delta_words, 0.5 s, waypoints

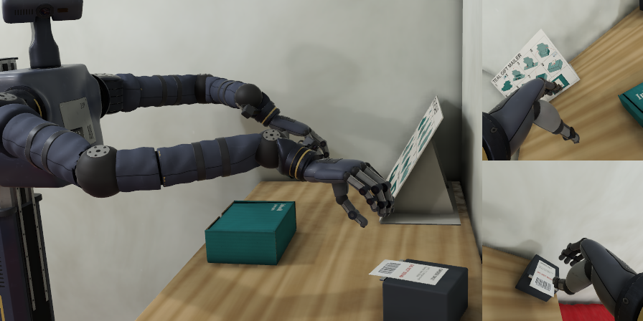R 211 340 1081, 45 84 -28, 70 -54 -47, 39, tips 15 20 124, 21 74 125, 4 74 125, -13 75 122, -27 76 109. L 135 365 1628, 17 98 -4, -95 18 26, 96, tips 15 12 123, 21 -104 125, 4 -106 125, -13 -107 122, -28 -104 102. Base. Camera 510, -1 21 98, 100 6 0

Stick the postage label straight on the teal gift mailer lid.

R right 7 near 9 tipnear 2 tipright 1 open 1t500499500i500501500m500500500r500501500l500500500 L right 0t500500500i500498500m500500500r500500500l500500500 B500500500
